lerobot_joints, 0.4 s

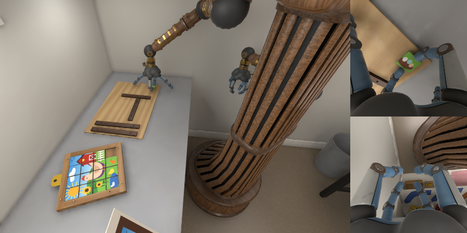R joints -1 -36 1 138 1 -102 -89, 265 -243 23, 0 0 -100, 1 100 0, 50, tips 0 -35 178, 35 0 179, 0 35 179, -35 0 179. L joints -38 81 127 91 -78 -53 76, 643 267 14, 0 0 -100, 74 -67 0, 45, tips 0 33 164, 146 0 158, 0 -32 163, -146 0 158. Torso joints 449. Base. Camera -362 755 785, 59 -41 -70, -56 -83 2
{"right_j1.pos": -1.3, "right_j2.pos": -35.9, "right_j3.pos": 1.0, "right_j4.pos": 137.9, "right_j5.pos": 0.7, "right_j6.pos": -102.1, "right_j7.pos": -89.0, "right_grip.pos": 25, "right_thumb_x.pos": 0.0, "right_thumb_y.pos": -34.6, "right_thumb_z.pos": 178.5, "right_index_x.pos": 34.6, "right_index_y.pos": 0.0, "right_index_z.pos": 178.8, "right_middle_x.pos": 0.0, "right_middle_y.pos": 34.6, "right_middle_z.pos": 178.8, "right_ring_x.pos": -34.6, "right_ring_y.pos": 0.0, "right_ring_z.pos": 178.8, "left_j1.pos": -37.5, "left_j2.pos": 80.8, "left_j3.pos": 127.4, "left_j4.pos": 91.4, "left_j5.pos": -77.5, "left_j6.pos": -53.2, "left_j7.pos": 76.5, "left_grip.pos": 23, "left_thumb_x.pos": 0.0, "left_thumb_y.pos": 33.0, "left_thumb_z.pos": 163.9, "left_index_x.pos": 145.6, "left_index_y.pos": 0.2, "left_index_z.pos": 157.7, "left_middle_x.pos": -0.2, "left_middle_y.pos": -31.7, "left_middle_z.pos": 163.4, "left_ring_x.pos": -145.6, "left_ring_y.pos": 0.0, "left_ring_z.pos": 157.5, "t1.pos": 449.5, "forward.pos": 0.0, "left.pos": 0.0, "turn_left.pos": 0.0}

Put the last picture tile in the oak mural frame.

{"right_j1.pos": -1.3, "right_j2.pos": -35.9, "right_j3.pos": 1.0, "right_j4.pos": 137.9, "right_j5.pos": 0.7, "right_j6.pos": -102.1, "right_j7.pos": -89.0, "right_grip.pos": 25, "right_thumb_x.pos": 0.0, "right_thumb_y.pos": -34.7, "right_thumb_z.pos": 178.2, "right_index_x.pos": 34.3, "right_index_y.pos": 0.0, "right_index_z.pos": 178.9, "right_middle_x.pos": 0.0, "right_middle_y.pos": 34.3, "right_middle_z.pos": 178.9, "right_ring_x.pos": -34.3, "right_ring_y.pos": 0.0, "right_ring_z.pos": 178.9, "left_j1.pos": -37.5, "left_j2.pos": 80.8, "left_j3.pos": 127.3, "left_j4.pos": 91.2, "left_j5.pos": -77.5, "left_j6.pos": -53.2, "left_j7.pos": 76.6, "left_grip.pos": 15, "left_thumb_x.pos": 0.0, "left_thumb_y.pos": 31.0, "left_thumb_z.pos": 162.3, "left_index_x.pos": 136.3, "left_index_y.pos": 0.2, "left_index_z.pos": 165.1, "left_middle_x.pos": -0.2, "left_middle_y.pos": -26.2, "left_middle_z.pos": 161.2, "left_ring_x.pos": -136.5, "left_ring_y.pos": 0.0, "left_ring_z.pos": 164.9, "t1.pos": 449.4, "forward.pos": 0.0, "left.pos": 0.0, "turn_left.pos": 0.0}
